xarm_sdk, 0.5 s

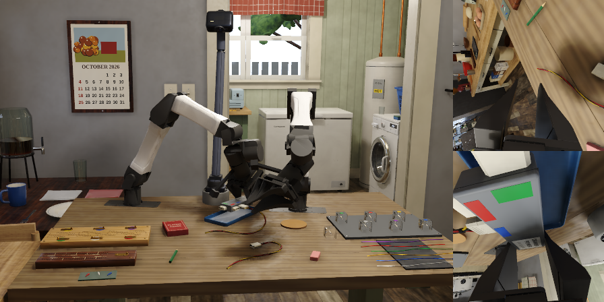R 145 115 52, -44 30 -84, -56 -83 0, 44. L 484 159 141, 52 -58 -62, -44 44 -78, 33. Camera 1764 222 537, -98 -10 -19, -10 99 0
right.set_servo_cartesian([144.5, 114.5, 51.9, -180.0, 32.4, -33.9])
right.set_gripper_position(503)
left.set_servo_cartesian([484.1, 158.8, 140.7, -128.6, -1.5, -136.9])
left.set_gripper_position(379)

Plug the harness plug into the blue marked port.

right.set_servo_cartesian([136.5, 102.6, 42.0, -180.2, 32.3, -33.5])
right.set_gripper_position(390)
left.set_servo_cartesian([484.1, 158.8, 140.7, -128.5, -1.5, -136.9])
